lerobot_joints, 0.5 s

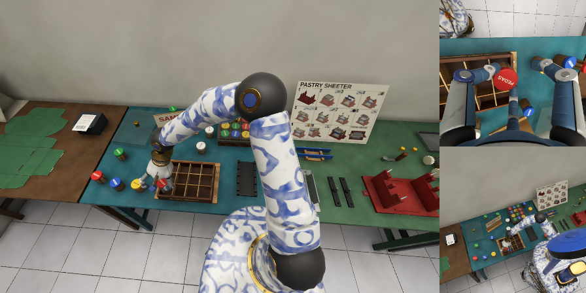R joints -17 45 45 108 -25 32 12, 298 421 120, -15 27 -95, 51 84 16, 55, tips 0 -32 147, 37 22 147, -26 17 147. Torso joints 580. Base. Camera 13 157 794, 58 5 -81, 8 -100 0
{"j1.pos": -17.5, "j2.pos": 44.5, "j3.pos": 45.4, "j4.pos": 108.0, "j5.pos": -25.4, "j6.pos": 32.1, "j7.pos": 12.4, "grip.pos": 38, "thumb_x.pos": 0.0, "thumb_y.pos": -32.2, "thumb_z.pos": 146.6, "index_x.pos": 37.0, "index_y.pos": 21.6, "index_z.pos": 146.5, "middle_x.pos": -25.8, "middle_y.pos": 17.0, "middle_z.pos": 147.0, "t1.pos": 580.2, "forward.pos": 0.0, "left.pos": 0.0, "turn_left.pos": 0.0}

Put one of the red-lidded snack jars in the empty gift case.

{"j1.pos": -19.2, "j2.pos": 46.4, "j3.pos": 44.1, "j4.pos": 105.3, "j5.pos": -25.5, "j6.pos": 35.2, "j7.pos": 12.5, "grip.pos": 28, "thumb_x.pos": 0.0, "thumb_y.pos": -25.7, "thumb_z.pos": 145.3, "index_x.pos": 37.1, "index_y.pos": 21.7, "index_z.pos": 146.4, "middle_x.pos": -19.7, "middle_y.pos": 7.3, "middle_z.pos": 144.1, "t1.pos": 580.2, "forward.pos": 0.1, "left.pos": 0.0, "turn_left.pos": 0.0}
